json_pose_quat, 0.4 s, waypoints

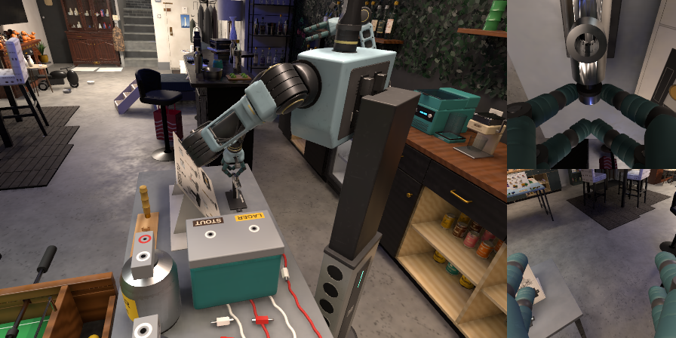R 433 -399 638, 83 44 -35, 45 -89 -7, 112, tips 19 -66 131, 19 66 131, -19 66 131, -19 -66 131. L 449 42 110, 25 -17 -95, 53 85 -1, 15, tips 19 14 130, 19 -18 131, -19 -6 127, -19 6 128. Base. Camera -352 790 735, 59 -65 -49, -72 -69 4
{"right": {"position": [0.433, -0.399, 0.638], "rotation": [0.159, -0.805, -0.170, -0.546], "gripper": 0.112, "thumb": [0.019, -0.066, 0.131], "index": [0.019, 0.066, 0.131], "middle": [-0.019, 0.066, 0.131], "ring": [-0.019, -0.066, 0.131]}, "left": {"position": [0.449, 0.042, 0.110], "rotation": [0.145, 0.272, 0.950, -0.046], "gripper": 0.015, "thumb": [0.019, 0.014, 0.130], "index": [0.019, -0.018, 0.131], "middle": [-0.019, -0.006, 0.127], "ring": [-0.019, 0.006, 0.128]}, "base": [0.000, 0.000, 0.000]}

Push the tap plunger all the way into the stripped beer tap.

{"right": {"rotation": [0.158, -0.805, -0.170, -0.547]}, "left": {"position": [0.440, 0.048, 0.109], "rotation": [0.144, 0.273, 0.950, -0.046], "gripper": 0.001, "thumb": [0.019, 0.005, 0.127], "index": [0.019, -0.002, 0.124], "middle": [-0.019, -0.001, 0.125], "ring": [-0.019, 0.002, 0.125]}}
